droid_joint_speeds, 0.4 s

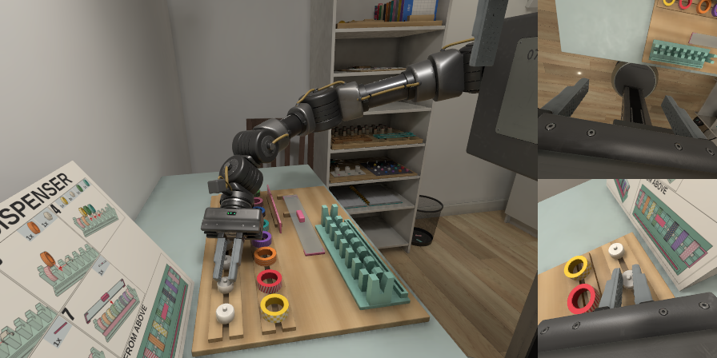R joints 75 18 -92 63 -31 22 -120, 672 10 50, 15 81 -57, 98 -19 0, 16. L joints 157 25 -117 122 -60 53 -173, 365 174 392, 0 0 -100, 0 -100 0, 110. Torso joints 704. Camera 607 422 389, -4 -93 -37, -100 6 -4

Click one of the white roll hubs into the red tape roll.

[0.01, 0.02, 0.01, 0.05, -0.01, -0.02, 0.02, 1.00, 0.00, 0.00, 0.00, 0.00, 0.00, 0.00, 0.00, 0.00, 0.000]
